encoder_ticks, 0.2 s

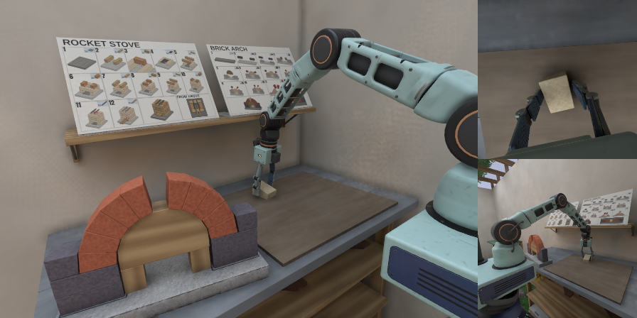R joints 6 59 -1 71 6 42 -23, 687 -63 825, 16 3 -99, 20 -98 0, 71. Torso joints 367. Base. Camera -68 524 1222, 81 -51 -27, -54 -84 -5
2116,2718,2032,2853,2119,2523,1791,71,367,0,0,2048

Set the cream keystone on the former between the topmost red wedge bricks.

2115,2716,2032,2857,2119,2520,1791,46,367,0,0,2048
